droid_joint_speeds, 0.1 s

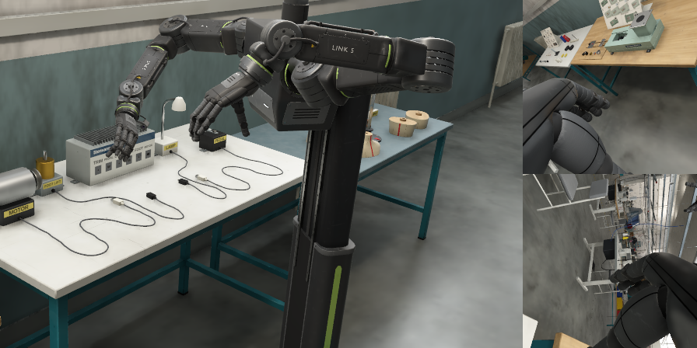R joints 77 66 -109 114 -29 15 50, 455 -140 265, 56 34 -76, -24 94 24, 81, tips 13 -10 103, 18 89 104, 3 90 105, -11 90 102, -24 88 86. L joints 50 119 -36 123 106 -59 16, 369 432 525, 0 0 -100, -100 0 0, 81, tips 13 10 103, 18 -89 104, 3 -90 105, -11 -90 102, -24 -88 86. Torso joints 922. Base. Camera 762 1580 936, -36 -86 -37, -93 35 9

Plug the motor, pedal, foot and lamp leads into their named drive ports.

[-0.59, 0.59, 0.08, 0.27, -1.70, 1.01, -0.39, 0.00, 0.000, 0.000, 0.000, 0.000, 0.000, 0.000, 0.000, 0.000, 0.000, 0.000, 0.000, 0.000, 0.000, 0.000, 0.000, -0.01, -0.01, 0.01, -0.01, -0.01, -0.01, 0.00, 0.00, 0.000, 0.000, 0.000, 0.000, 0.000, 0.000, 0.000, 0.000, 0.000, 0.000, 0.000, 0.000, 0.000, 0.000, 0.000, 0.000, 0.000, 0.000, 0.00]
